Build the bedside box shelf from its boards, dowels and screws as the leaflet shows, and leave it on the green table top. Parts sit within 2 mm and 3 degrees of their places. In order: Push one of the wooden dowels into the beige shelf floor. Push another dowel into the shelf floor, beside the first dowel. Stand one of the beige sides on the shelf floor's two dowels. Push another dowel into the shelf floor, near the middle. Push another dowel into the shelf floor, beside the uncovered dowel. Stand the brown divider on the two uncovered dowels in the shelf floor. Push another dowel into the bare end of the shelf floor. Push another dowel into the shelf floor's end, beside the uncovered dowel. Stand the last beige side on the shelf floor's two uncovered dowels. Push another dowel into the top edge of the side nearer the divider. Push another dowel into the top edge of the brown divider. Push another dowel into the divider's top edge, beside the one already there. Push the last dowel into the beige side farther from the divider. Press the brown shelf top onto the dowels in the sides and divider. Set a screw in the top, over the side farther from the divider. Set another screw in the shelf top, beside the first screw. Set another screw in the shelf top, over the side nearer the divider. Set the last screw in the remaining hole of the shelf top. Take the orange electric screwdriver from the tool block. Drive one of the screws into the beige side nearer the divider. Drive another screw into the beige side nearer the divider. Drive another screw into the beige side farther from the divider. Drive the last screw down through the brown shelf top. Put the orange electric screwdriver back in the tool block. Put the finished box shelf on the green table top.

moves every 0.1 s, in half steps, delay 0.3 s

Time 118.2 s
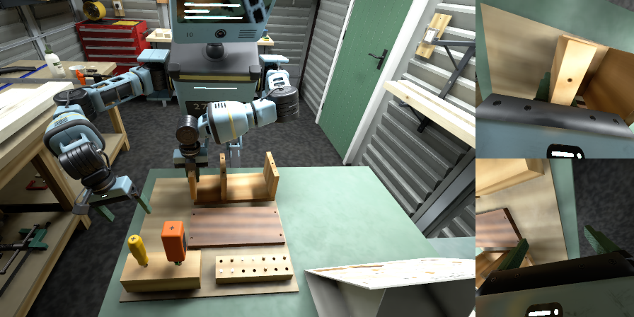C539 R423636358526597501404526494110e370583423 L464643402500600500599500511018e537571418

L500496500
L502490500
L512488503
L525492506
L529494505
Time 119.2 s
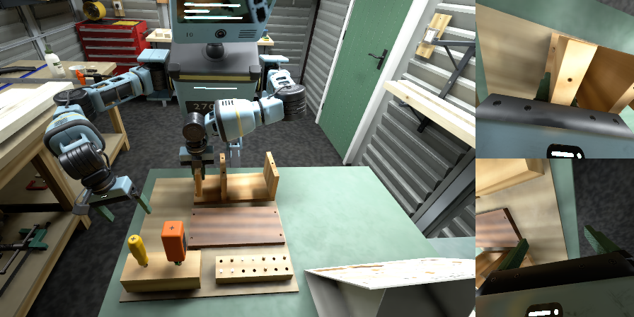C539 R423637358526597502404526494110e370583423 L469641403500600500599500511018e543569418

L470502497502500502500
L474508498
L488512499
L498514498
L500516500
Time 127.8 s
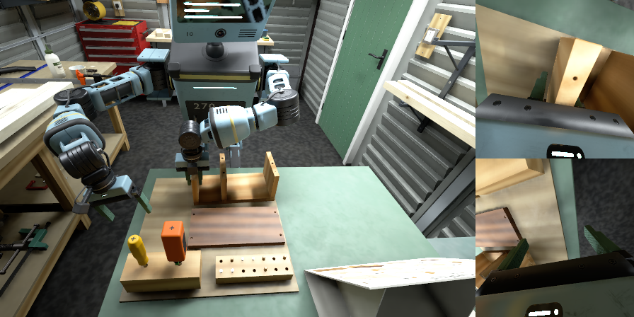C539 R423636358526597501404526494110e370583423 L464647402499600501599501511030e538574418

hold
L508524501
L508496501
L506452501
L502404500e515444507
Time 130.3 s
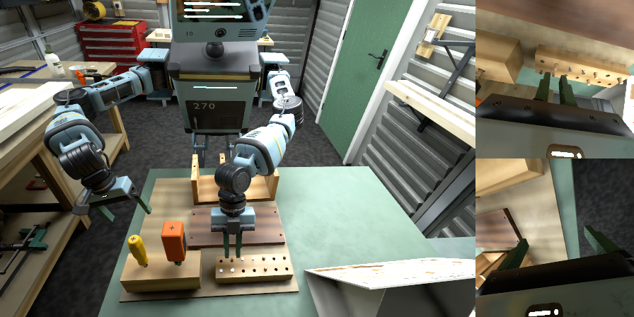C539 R423636358526597501404526494110e370582423 L501642330503589454600499506019e542579418

L498514500
L496526500
L496530500
L500522500
L500514502
L500504500
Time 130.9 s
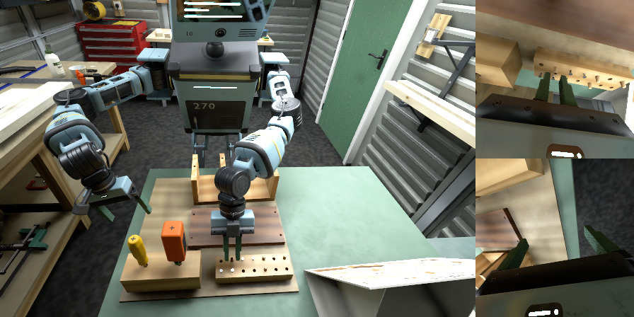C539 R423637358526597502404526494110e370582423 L501645329503588453600499506019e541581418

hold
L500500500500500500481
hold
hold
hold
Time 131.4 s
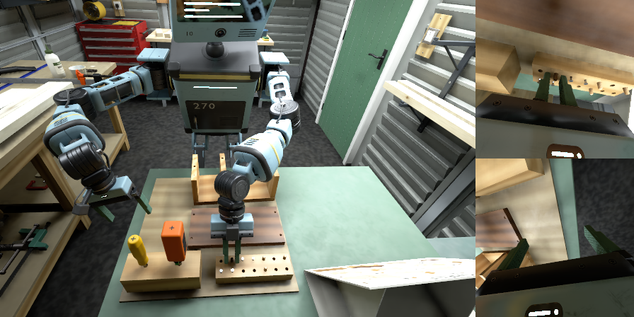C539 R423637358526597502404526494110e370582423 L501648329503588453600499506019e541583418

hold
hold
L500478500
L498454504
L488438527e526448500
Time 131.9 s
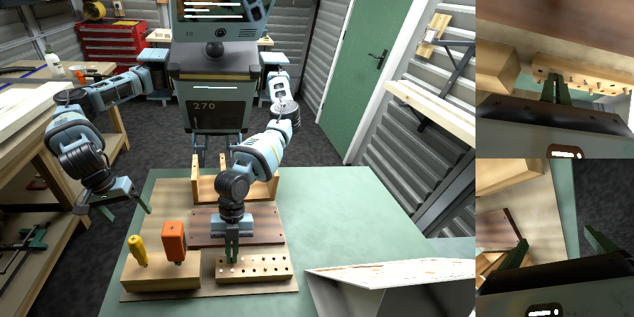C539 R423637358526597502404526494110e370582423 L501648330503588453600499506006e541583418

L475436557e536434503
L465442580502500500500
L456450592
L453454597
L455454599
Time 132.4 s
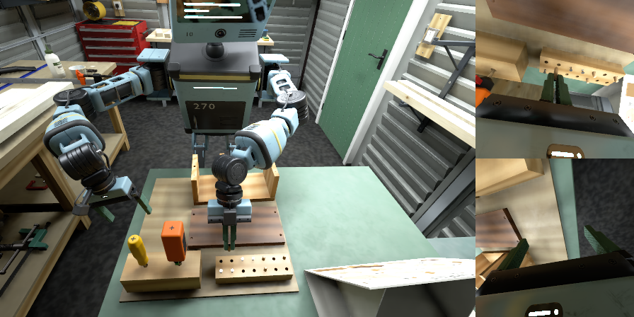C539 R423637358526597502404526494110e370583423 L498636335503588453600500506006e546573418

L453458601
L453464601
L451474603
L449482605
L449486605e465470507
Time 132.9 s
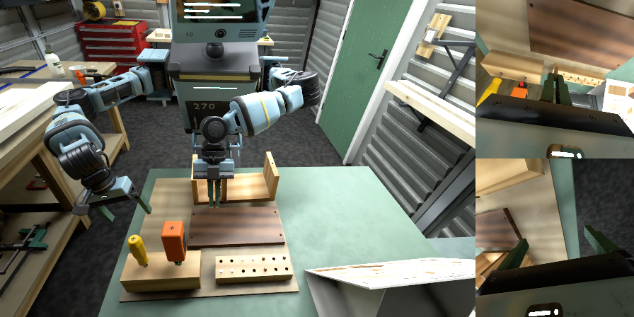C539 R423637358526597502404526494110e370583423 L485623361503588453600500506006e551559421

L449486605e459466510
L456488594e459476508
L463494580
L475506551
L486516525
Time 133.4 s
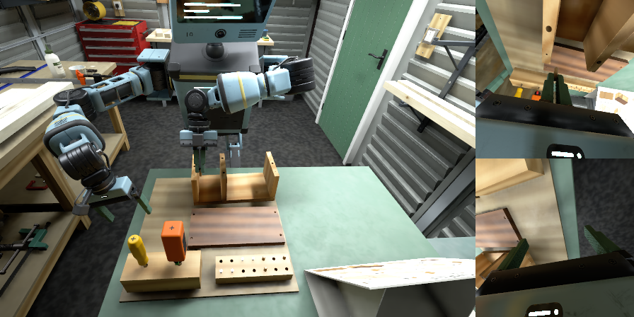C539 R423637358526597502404526494110e370583423 L471617389502588453600500506006e544550423

L495514509500500500500
hold
L500500500
hold
hold
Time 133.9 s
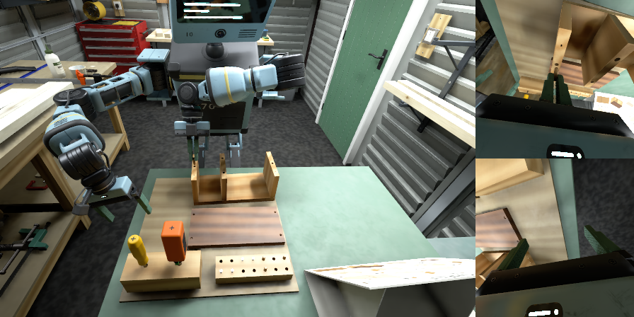C539 R423637358526597502404526494110e370583423 L465618402503588453600500506006e538549424

L500506502
L498510504
L498510502
L500510498
L502510498
L500512500
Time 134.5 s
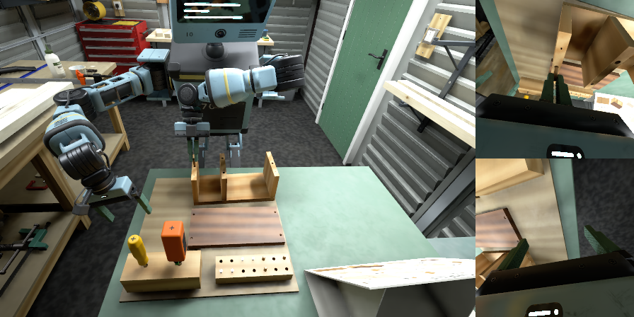C539 R423637358526597502404526494110e370583423 L465620402503588453600500506006e538549423

L500514500
L500514500
L500514502
L500514502502500498513
hold
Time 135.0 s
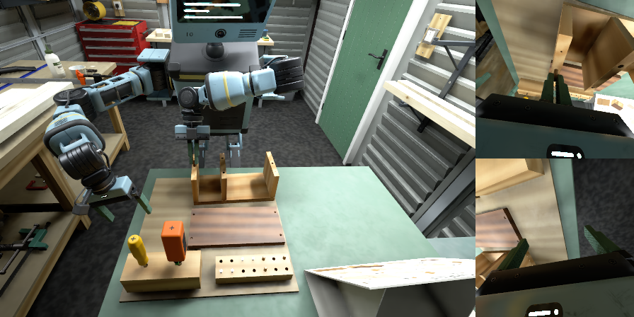C539 R423637358526597502404526494110e370583423 L465622402503588453600500506006e537551423

R500500500 L500504498500500500500
hold
L500494500
L502472502508500501500
L504454502518500500500
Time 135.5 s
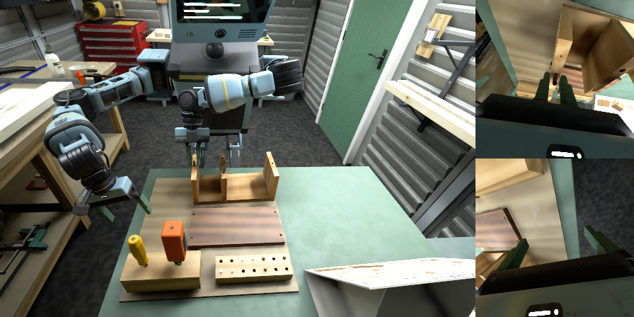C539 R423637358526597502404526494110e370583423 L465624402503588454600500506019e537552423

L510466503536500503500
L513488505553500503500
L514500505555500503500
L511500505549500504500
L506506503528500501500
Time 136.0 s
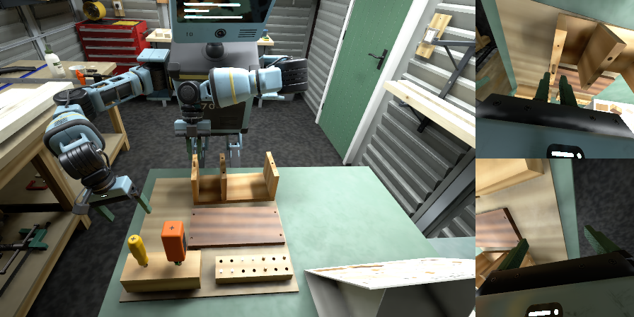C539 R423636358526597501404526494110e370583423 L467617403502596472600500506019e541551423

L502514502
L500520502
L500522500
L500524500
L500532500
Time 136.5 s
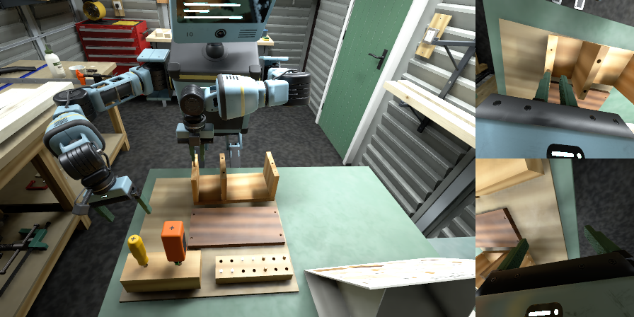C539 R423637358526597502404526494110e370583423 L469619404500600500600500506019e544559420

L500538500502500498500
L502540500
L502538500
L502532504
L504512502e494498501
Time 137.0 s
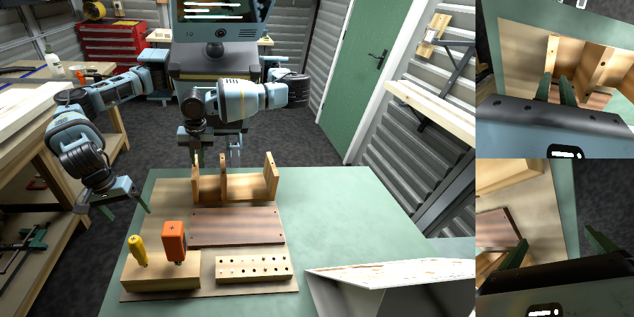C539 R423636358526597501404526494110e370583423 L468622403499600499600501506019e544561420

L506492499e492486503
L505472489
L502460480
L501472484
L499490494
